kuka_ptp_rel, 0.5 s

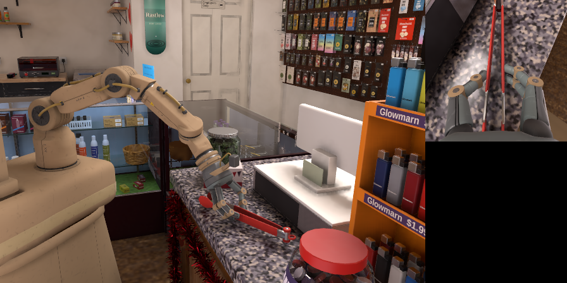R joints 79 59 71 -59 23 159, 97 -531 28, -16 -64 -76, -96 29 -5, 23, tips 0 -20 121, 10 18 122, -10 18 122. Torso joints 540. Camera -626 -807 423, 87 41 -28, 43 -90 1

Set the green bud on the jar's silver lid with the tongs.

PTP_REL {A1 -0.04, A2 -1.61, A3 0.35, A4 2.37, A5 0.92, A6 -3.00}
GRIP(8.2)
